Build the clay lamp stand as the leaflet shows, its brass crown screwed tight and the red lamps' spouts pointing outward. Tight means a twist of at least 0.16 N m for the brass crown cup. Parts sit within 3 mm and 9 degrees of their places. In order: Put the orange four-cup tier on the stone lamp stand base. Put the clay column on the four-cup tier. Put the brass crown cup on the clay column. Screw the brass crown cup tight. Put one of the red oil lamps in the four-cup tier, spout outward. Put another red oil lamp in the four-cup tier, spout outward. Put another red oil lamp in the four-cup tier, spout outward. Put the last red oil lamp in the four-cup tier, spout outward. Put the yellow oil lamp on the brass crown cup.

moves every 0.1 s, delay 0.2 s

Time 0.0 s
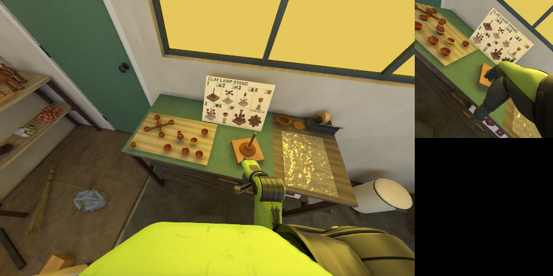C555 R536652303499600500504500600096t515488623i521606624m504606625r487607622e535633212

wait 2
Ri501500500r500489501
Ri502500500m501500500r500458494
Ri502500500m502500500r502437467
Rm502500500r503449447
Rr502478457
Rr501496479
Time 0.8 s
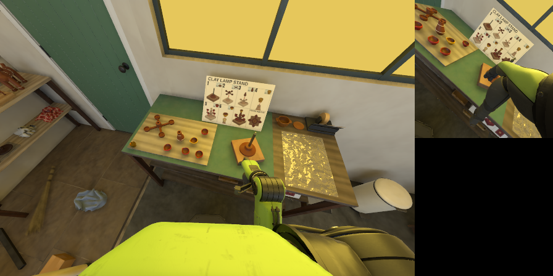C555 R536652303499600500504500600096t515488623i523605624m505606625r488562613e535633212

Rr500499493
Rr500500495
B500500502
B500500509
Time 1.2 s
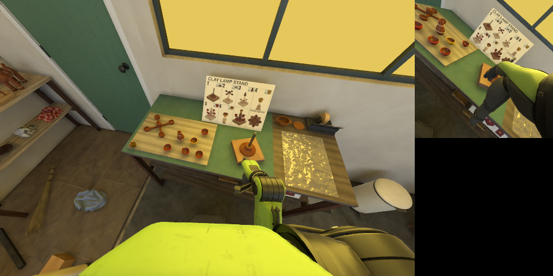C555 R536652303499600500504500600096t515488623i523606624m506606625r490539569e535633212

B500500518
B500500528
B500500536
R499500501 B500500544
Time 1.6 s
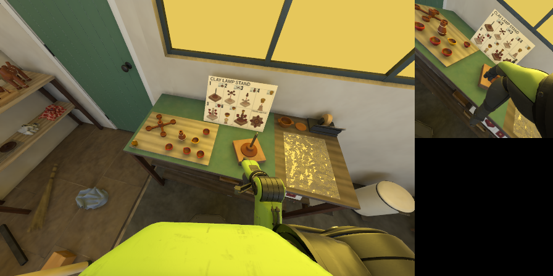C555 R536652303499600500504500600096t515488623i523606624m506606625r490540566e535633212

B500500552
B500500559
B500500565
B500500571
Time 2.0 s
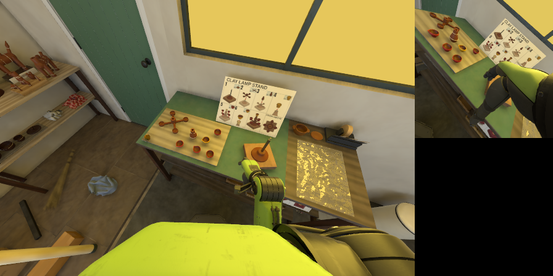C555 R536652303499600500504500600096t515488623i523606624m506606625r490540566e535633212

B500500576
R499500500 B500500579
B500500582
B500500584
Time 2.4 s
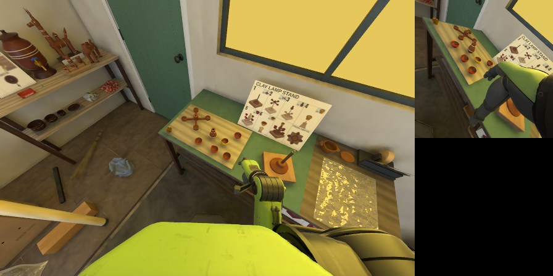C555 R536652303499600500504500600096t515488623i523606624m506606625r490540566e535633212

B500500585
B500500585
B500500584
B500500582
